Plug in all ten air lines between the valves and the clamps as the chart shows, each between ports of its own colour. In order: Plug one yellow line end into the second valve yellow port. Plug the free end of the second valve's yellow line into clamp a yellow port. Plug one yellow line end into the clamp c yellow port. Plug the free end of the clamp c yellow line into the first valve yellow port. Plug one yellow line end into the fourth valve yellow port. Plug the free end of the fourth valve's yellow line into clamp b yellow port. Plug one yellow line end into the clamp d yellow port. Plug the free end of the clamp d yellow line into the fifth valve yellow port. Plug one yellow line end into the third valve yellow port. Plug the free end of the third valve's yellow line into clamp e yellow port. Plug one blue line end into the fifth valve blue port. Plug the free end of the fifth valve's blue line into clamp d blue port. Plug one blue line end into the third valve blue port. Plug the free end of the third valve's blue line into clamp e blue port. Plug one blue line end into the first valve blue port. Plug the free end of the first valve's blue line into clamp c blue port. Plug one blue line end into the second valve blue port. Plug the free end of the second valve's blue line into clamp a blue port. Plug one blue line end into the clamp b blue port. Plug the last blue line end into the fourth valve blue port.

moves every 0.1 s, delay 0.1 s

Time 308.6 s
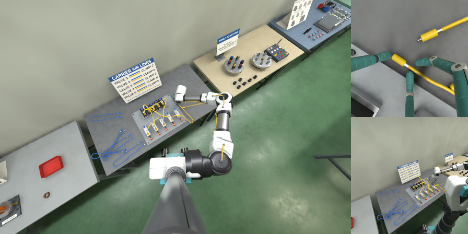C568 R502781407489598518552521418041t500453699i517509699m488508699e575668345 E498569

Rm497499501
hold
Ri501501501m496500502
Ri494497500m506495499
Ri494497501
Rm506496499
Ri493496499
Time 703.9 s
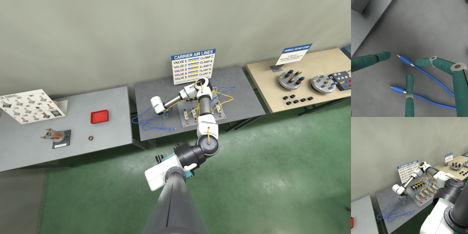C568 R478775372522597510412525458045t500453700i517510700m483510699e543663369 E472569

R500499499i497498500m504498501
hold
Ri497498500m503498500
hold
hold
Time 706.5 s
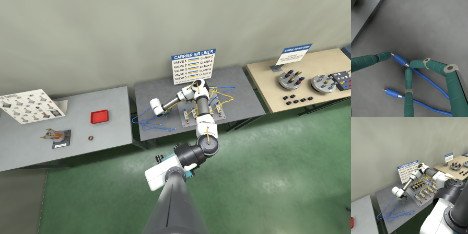C568 R476781371524596511413527458029t500453700i508503699m492502699e539666369 E472569

hold
hold
R500490499500499500500
R499481500500499501500
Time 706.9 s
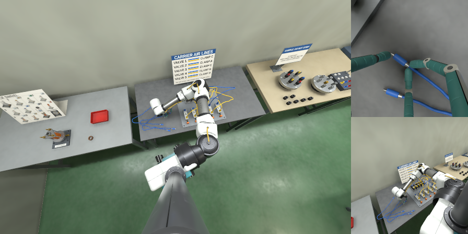C568 R477781371524596511413527458029t500453700i508502699m492502699e539665369 E472569

R497474504500498501500
R493474510500496501500
R487481521500491500500
R480489533500487500500
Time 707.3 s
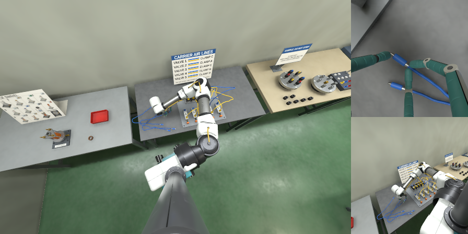C568 R475773374522597512415526455029t500453700i508502699m492502699e540661370 E472569

R477496539500485500500
R476499542500484501500e484499500
R476500541500484501500e481498500
R478502539500485501500
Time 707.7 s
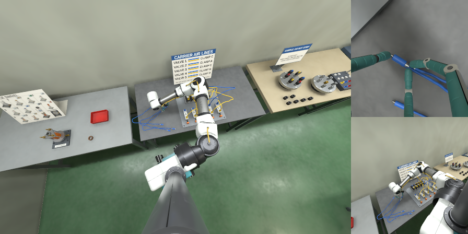C568 R467772388520597515424525440029t500453700i508502699m492502699e534660369 E472569

R483509528500489501500
R490515517501493501500
R496520506
R499520501
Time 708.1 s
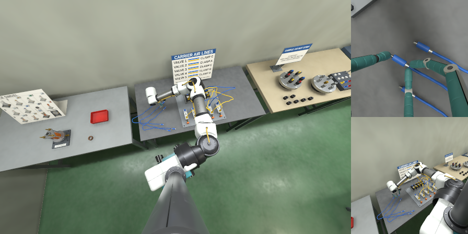C568 R462774397517597517431524431029t500453700i508502699m492502699e530661369 E472569

R499514499
hold
R499501499500500500500
hold
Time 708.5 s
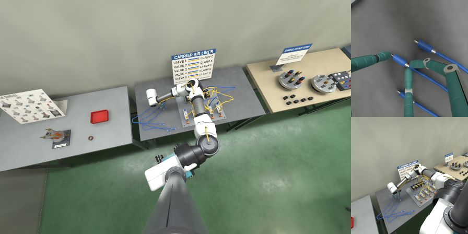C568 R462780398517597518432524431029t500453700i508502699m492502699e529665368 E472569

hold
Ri505505500m495505500
hold
Ri506505500m494505500
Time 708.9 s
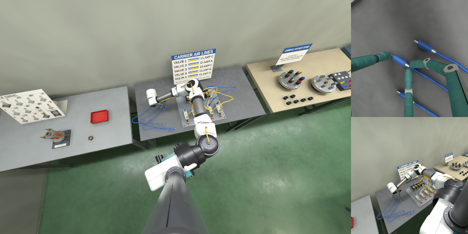C568 R462780398517597517432524431031t500453700i509503699m491503699e529665369 E472569

Ri506504501m494504501
Ri505503500
hold
hold
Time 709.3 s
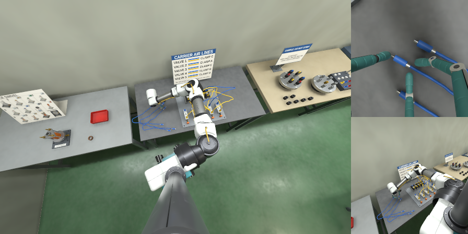C568 R462780398517597517432524431044t500453700i517510699m483509700e529665369 E472569

hold
hold
R500492498
R501486497
R502483494498500502500
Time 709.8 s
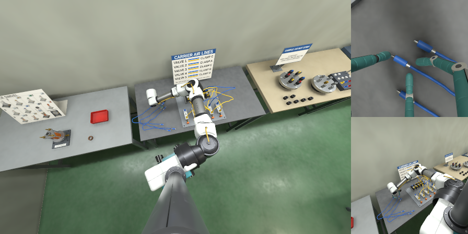C568 R462778398517597517432524431045t500453700i517510699m483510700e529664369 E472569

R505485490496500504500
R508489486493500507500
R510492485492500508500
R509494485492500508500
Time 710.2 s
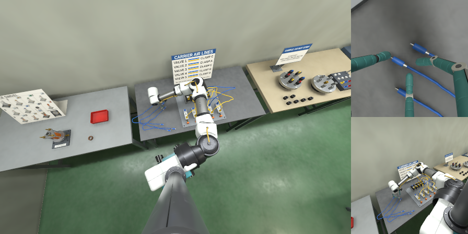C568 R464775394510599511431515429045t500453700i517510699m483510700e538662369 E472569

R508495486493500506500e524497499
R505496490495500504500e515498499
R502497495e505497500
hold
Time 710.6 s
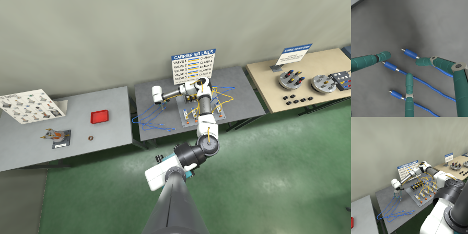C568 R465774390504600505430506429045t500453700i518510699m483510700e543662369 E472569

hold
hold
R499499491500503501500
R499499484499505501500
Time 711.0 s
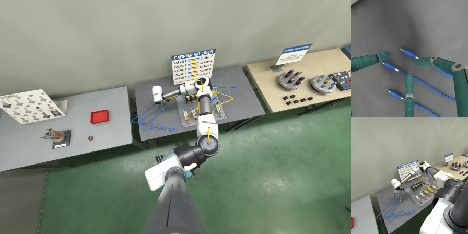C568 R465774389504600504430506429045t500453700i517510699m483510700e543661369 E472569

R499504480499506502500
R500507483499505501500
R500507489499503501500
hold
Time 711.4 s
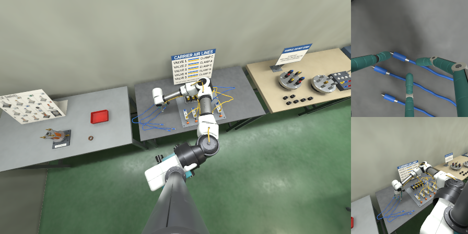C568 R465776384503600503426504433045t500453700i517510699m483510700e544662369 E472569

hold
R499499498
hold
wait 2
R501502499500496500500
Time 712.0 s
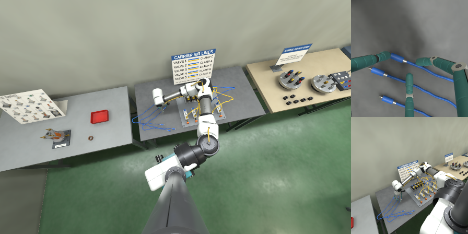C568 R465777383502600502425503434045t500453700i517510699m483510700e545663369 E472569

R501506499500493500500
R502508499500490500500
R501508500500490500500
R501507500500493500500
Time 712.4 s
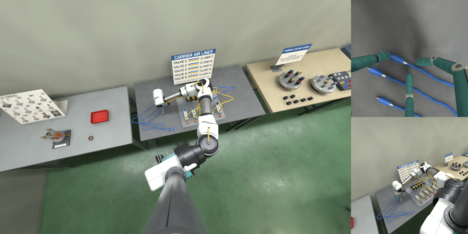C568 R465779384502600502432503427045t500453700i518510699m483510700e545664369 E472569

R501506500500496499500
R501504499
Rt500500499
hold
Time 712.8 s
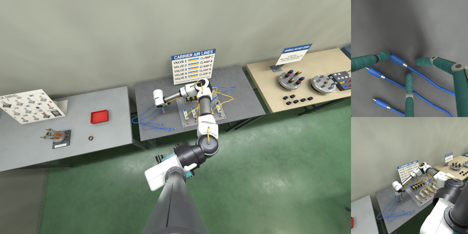C568 R466781384503600503435504424045t500453700i517510699m483510700e544665369 E472569

Rt500501499
hold
Rt500501500
Ri496497502m506497501
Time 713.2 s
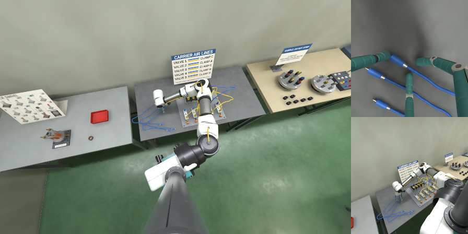C568 R466781384503600503435504424045t500453699i517510699m483510700e544665369 E472569

Rt500500502
Ri494497501m506496500
Rt500501502i492496499m507496499
Rt500502501i492496499
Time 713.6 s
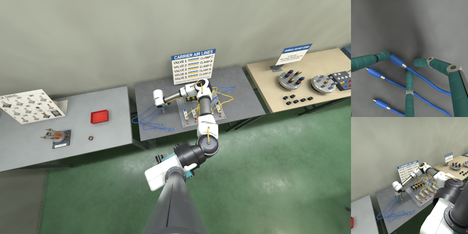C568 R466781384503600503435504424037t500452700i512507701m489506701e544665369 E472569

Rt500503499
Rt500503498
Rt500500498i499499499
Rt500500498
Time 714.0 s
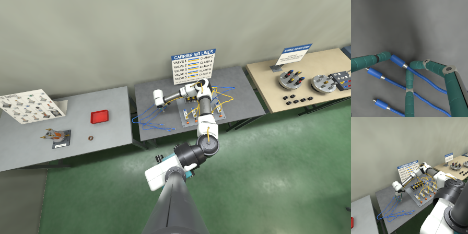C568 R466781384503600503435504424027t500454699i506503700m494504700e544665369 E472569

Rt500499499
hold
Rt500499502
Rt500502502
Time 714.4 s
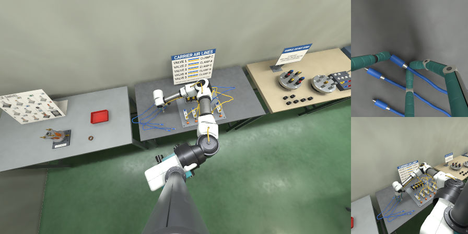C568 R466781384503600502435504424028t500452699i506503699m494504700e544665369 E472569

Rt500503502
Rt500503502
R499499498502500499500
R499499498505500497500t500502500
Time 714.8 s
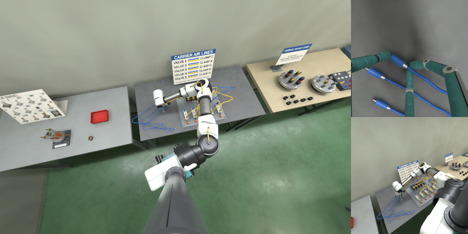C568 R466781384503600503435505425027t500454701i506503699m494504700e544665369 E472569

R498498496508500494500t500500498
R497498496511500491500t500497498
R497497496514500488500t500497498
R497498496517500486500
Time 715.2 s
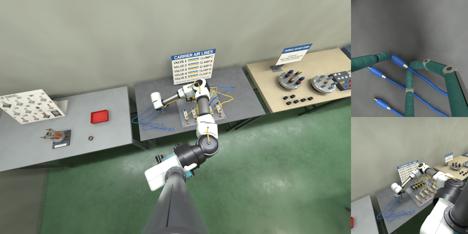C568 R466781384511599512436516425028t500453699i506503699m494504700e540665369 E472569

R496498496518500485500t500501500e456500498
R496500495518500485500e455502496
R496500495518500485500e453506493
R496501494518500484500
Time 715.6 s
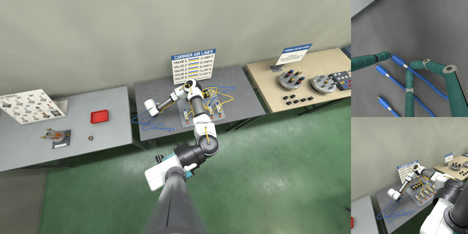C568 R466780384529589534441545432028t500453699i506503699m494504700e522666368 E472569

R496501494518500484500
R495502494518500484500
R496502495517500486500
R497501495515500488500
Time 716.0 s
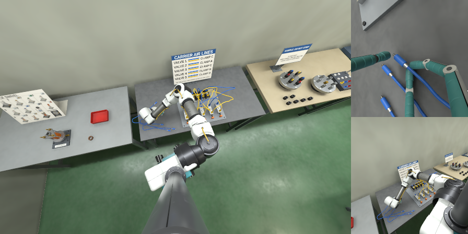C568 R466780384543576549451565443028t500453699i506503699m494504700e510670364 E472569

R498501496512500490500
R499500497509500493500
R499500498505500496500
hold
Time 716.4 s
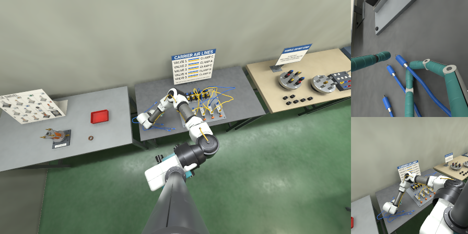C568 R466780384551563559458578453028t500453699i506503699m494504700e499676359 E472569

hold
hold
Rt500508501
Rt500505502
Rt500505502
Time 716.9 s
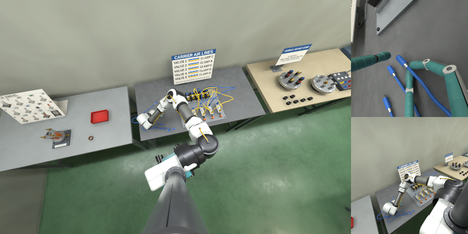C568 R466780384551562560459578453026t500455699i506503699m494504700e498676358 E472569

Rt500507501
Rt500508500
Rt500509500
Rt500508500
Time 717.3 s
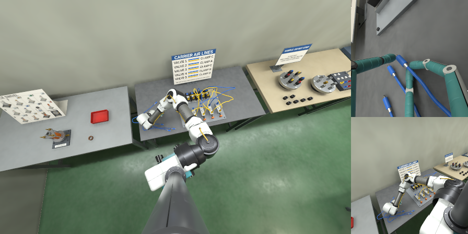C568 R466780384551562560459578453019t500466701i506503699m494504700e498676358 E472569

Rt500508500
Rt500508500
Rt500508500
Rt500509499
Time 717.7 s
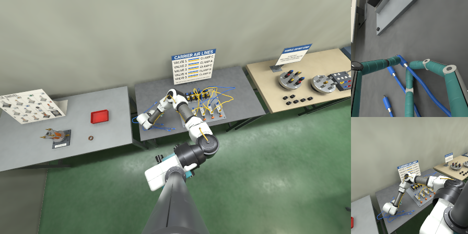C568 R466780384551562560459578453012t500477701i506503699m494504700e498676358 E472569

Rt500509499
Rt500510498m501499499
Rt500510498m502497499
R500498498t500510497i499499500m503495498
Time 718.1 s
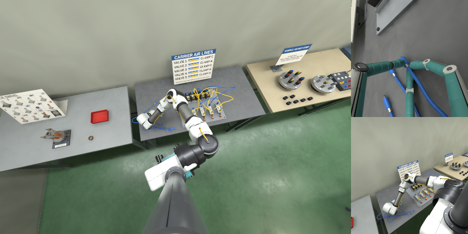C568 R466780384551562560459578453007t500486700i506504700m493505700e498676358 E472569

R500496498t500510497i499498500m504494497
R500494499i498498500m506492497
R499492499t500509498i497497499m507490496
R499493499
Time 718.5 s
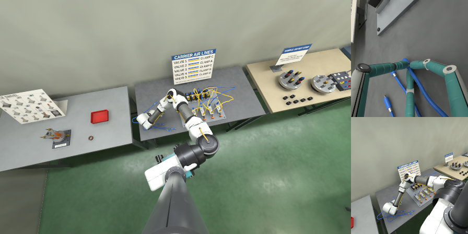C568 R466779384551562560459578453004t500490699i506504700m494505700e498676359 E472569

hold
hold
hold
Rt500503499i496497498m503497499
